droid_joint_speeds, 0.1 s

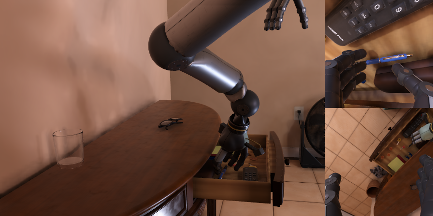R joints 135 28 -126 98 -74 37 62, 544 -198 1075, 0 0 -100, 0 100 0, 126, tips 0 -75 145, 23 74 147, 0 74 147, -23 74 147. L joints 59 24 -96 88 -49 -47 61, 551 62 654, 42 -4 -91, -19 97 -13, 43, tips 0 32 145, 23 -29 147, 0 -29 147, -23 -29 147. Torso joints 689. Camera -256 715 1043, 86 -47 -19, -49 -87 -5

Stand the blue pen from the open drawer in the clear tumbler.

[0.00, 0.00, 0.00, 0.01, 0.00, 0.00, 0.00, 0.00, 0.000, 0.000, 0.000, 0.000, 0.000, 0.000, 0.000, 0.000, 0.000, 0.000, 0.000, 0.000, -0.04, -0.06, -0.05, -0.17, 0.17, 0.05, -0.14, 0.67, 0.000, 0.000, 0.000, 0.000, 0.000, 0.000, 0.000, 0.000, 0.000, 0.000, 0.000, 0.000, 0.000]
